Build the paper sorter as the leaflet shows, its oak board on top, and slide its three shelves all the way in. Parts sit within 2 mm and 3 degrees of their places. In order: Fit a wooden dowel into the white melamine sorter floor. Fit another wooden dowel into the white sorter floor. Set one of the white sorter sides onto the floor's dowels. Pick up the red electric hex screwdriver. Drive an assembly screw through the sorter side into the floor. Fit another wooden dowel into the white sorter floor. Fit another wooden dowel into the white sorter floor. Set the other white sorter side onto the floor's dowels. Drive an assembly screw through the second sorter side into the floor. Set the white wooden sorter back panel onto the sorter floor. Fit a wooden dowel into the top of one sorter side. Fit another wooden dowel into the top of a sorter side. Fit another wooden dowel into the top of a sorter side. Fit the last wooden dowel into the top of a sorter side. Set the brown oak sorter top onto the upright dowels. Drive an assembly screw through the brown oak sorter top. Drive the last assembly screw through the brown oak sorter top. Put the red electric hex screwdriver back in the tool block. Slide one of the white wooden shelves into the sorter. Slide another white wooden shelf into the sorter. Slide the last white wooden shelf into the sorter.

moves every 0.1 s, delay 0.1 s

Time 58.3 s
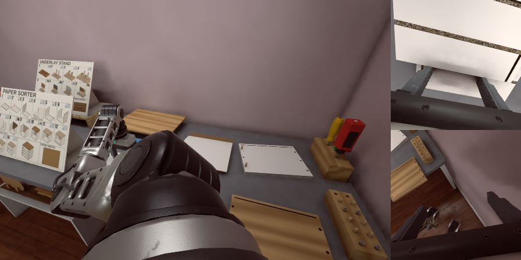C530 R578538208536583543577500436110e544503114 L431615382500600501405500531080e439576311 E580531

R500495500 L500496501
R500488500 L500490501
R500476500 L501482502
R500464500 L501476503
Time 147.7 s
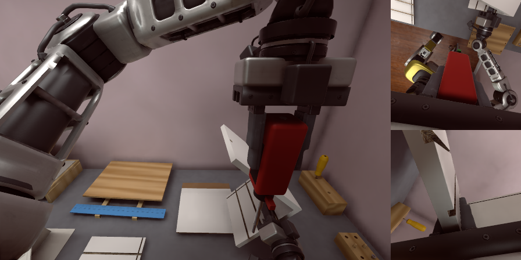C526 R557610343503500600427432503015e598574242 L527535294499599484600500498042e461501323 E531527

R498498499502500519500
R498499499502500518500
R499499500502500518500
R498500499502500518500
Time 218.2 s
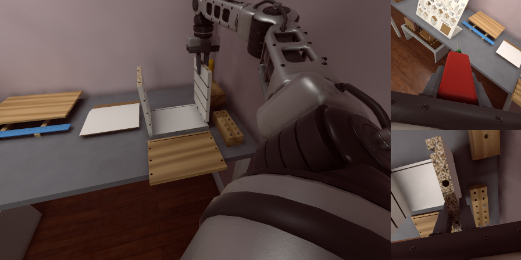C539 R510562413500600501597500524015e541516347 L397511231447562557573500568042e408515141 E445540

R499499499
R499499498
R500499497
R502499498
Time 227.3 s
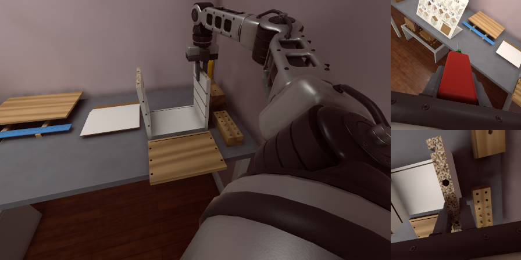C539 R509568412499600503597500523015e545521349 L397511231447562558573499568042e408515142 E445540

hold
R503522506
hold
hold
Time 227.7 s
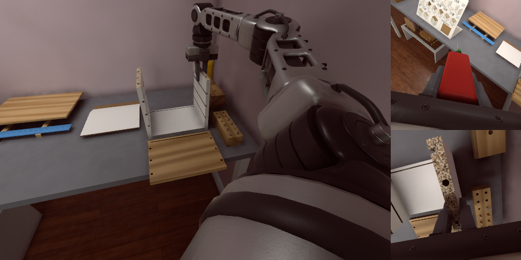C539 R509568413499600503597500524015e544521349 L397511231447562558573499568042e408515142 E445540

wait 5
R502523509
R501522515
R501522512
R504522502
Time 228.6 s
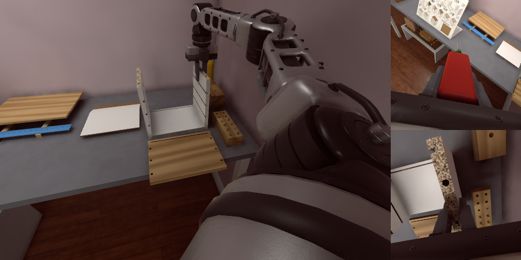C539 R509568414499600502597500525015e540520350 L397511231447562558573499568042e408515142 E445540

R506522493
R508522487
R507522490
R504522502
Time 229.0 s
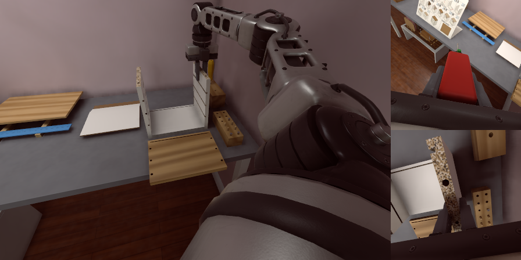C539 R509568412499600503597500523015e545521348 L397511231447562557573499568042e408515142 E445540

R503521508
R503522508
R503522506
hold
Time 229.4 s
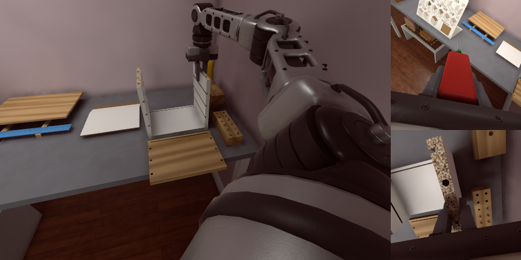C539 R509568413499600503597500524015e544521349 L397511231447562558573499568042e408515142 E445540

hold
hold
R500503504500500500500
hold
hold
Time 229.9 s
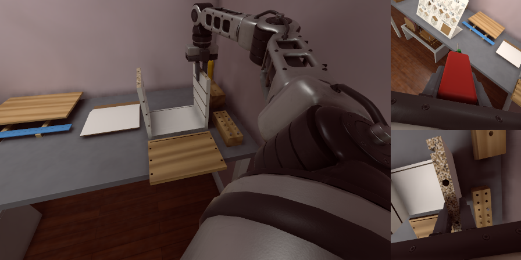C539 R509568412499600503597500525015e544521348 L397511231447562557573500568042e408515141 E445540

hold
hold
R500499500500500500500
hold
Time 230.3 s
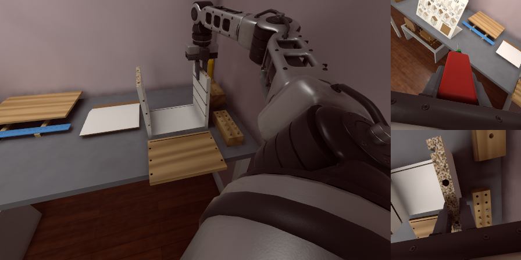C539 R509568413499600503597500525015e544520348 L397511231447562557573500568042e408515141 E445540

hold
hold
R500501500500500500530
hold
hold
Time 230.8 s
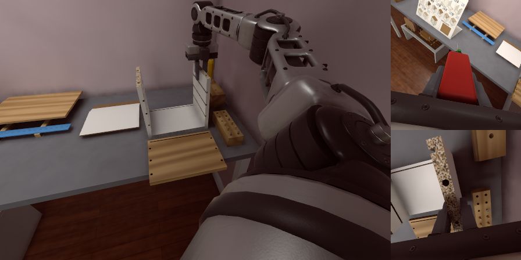C539 R509568413499600503597500525033e544520348 L397511231447562557573500568042e408515141 E445540

hold
R501501500
R502505500499501500500
R503508499498501499500
R501495498
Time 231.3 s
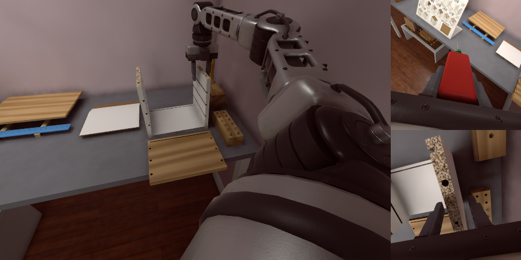C539 R509569413499600503597500525045e544521348 L397511231447562557573500568042e408515141 E445540

R499475497501500500500
R499463497502501501500
R498461496502501501500
R489465491504503501500
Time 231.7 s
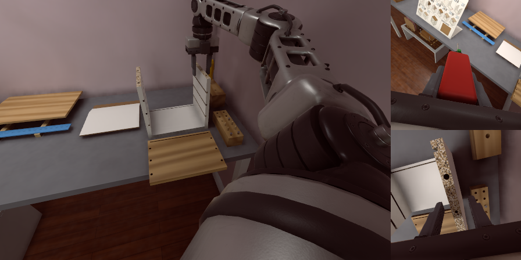C539 R509560412499600503597500524045e544518348 L397511231447562557573500568042e408515141 E445540

R477470484505504502500
R464475479506504503500
R454477475506503505500e497489498
R449479471506501506500
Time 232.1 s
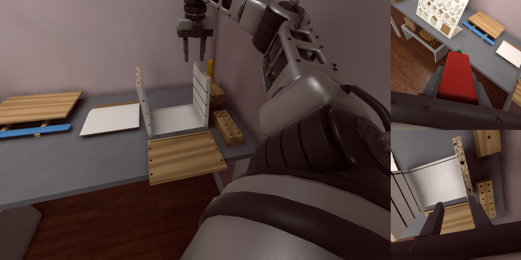C539 R500547406497599510598501519045e545514347 L397511231447562557573500568042e408515141 E445540

R450480467505498506500
R452482463503496506500
R455484459502494506500e491490498
R459485454502492505500
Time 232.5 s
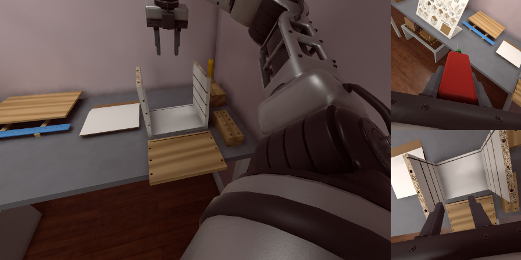C539 R478538392488598518597508521045e541510346 L397511231447562557573500568042e408515141 E445540

R463485451502491505500
R467487447501490504500
R471490444500490503500e491490497
R477492442501489502500e493489496
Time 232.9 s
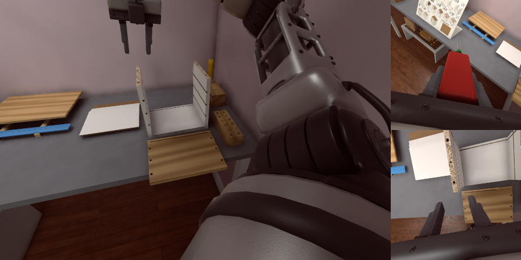C539 R461531371479596519593514534045e537506345 L397511231447562557573500568042e408515141 E445540

R482493440501488502500e493489496
R488496438501487501500
R493498437501486500500
R499501437502486499500
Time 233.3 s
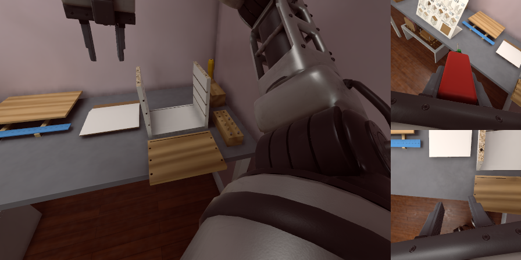C539 R453529345474595517586515549045e534502344 L397511231447562557573500568042e408515141 E445540

R504504437502486498500
R509507438503485496500e490486493
R514509440504485496500e489484491
R517509447505486496500e489485491
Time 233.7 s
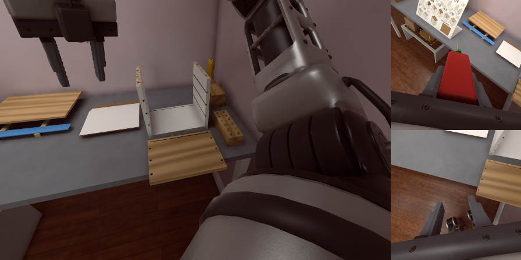C539 R453530318473595516574510567045e530497341 L397511231447562557573500568042e408515141 E445540

R518509457505487496500e490487492
R515507472504491496500
R512504485502494497500
R507502495
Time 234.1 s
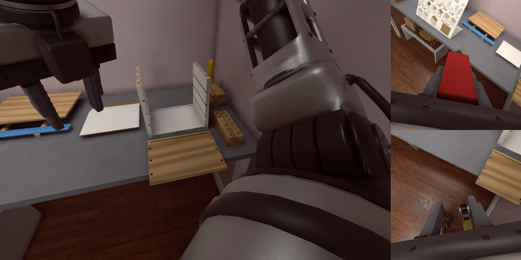C539 R460534299476595518561500579045e525492338 L397511231447562557573500568042e408515141 E445540

R503501499500499500500
R500500500
hold
hold
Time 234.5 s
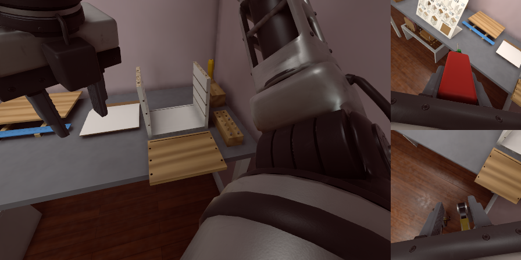C539 R462535298476595518559499581045e526492338 L397511231447562557573500568042e408515141 E445540

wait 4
B503500502
B511500508
R500500501 B522500516
B535501525
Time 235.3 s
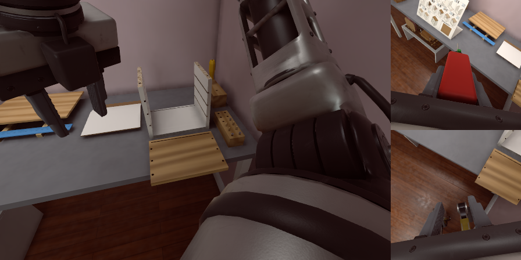C539 R462534298476595518559499581045e525492338 L397511231446562557573500568042e408515141 E445540

B546501533
R498500500 B555502540
L499500500 B560502544
B564503546
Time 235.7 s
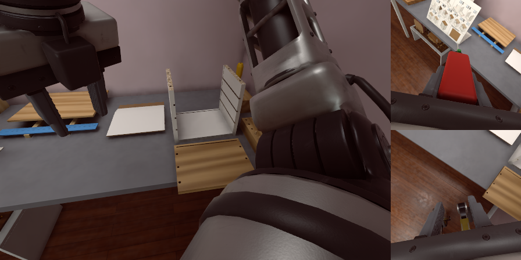C539 R462534298476595518559499581045e526492338 L397511231447562557573500568042e408515141 E445540

B564503547
B562503546
B557502542
B550502537
